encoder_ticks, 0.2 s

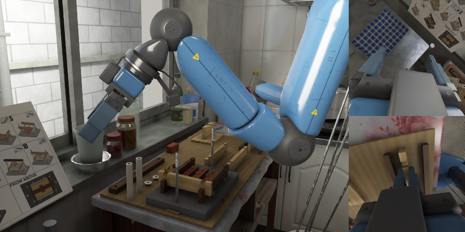R joints 46 8 85 0 -93 46, 355 -504 50, 0 -1 -100, -100 5 0, 11. L joints 31 8 131 -1 -99 0, 475 465 335, 55 34 -76, 53 -85 0, 94. Torso joints 800. Base. Camera 97 915 496, 42 -88 -24, -90 -43 1
2576,2136,3014,2044,991,2574,11,2401,2137,3538,2040,927,2050,94,800,0,0,2048

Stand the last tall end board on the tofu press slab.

2570,2133,3063,2044,946,2580,0,2402,2137,3537,2040,927,2049,94,800,0,0,2048
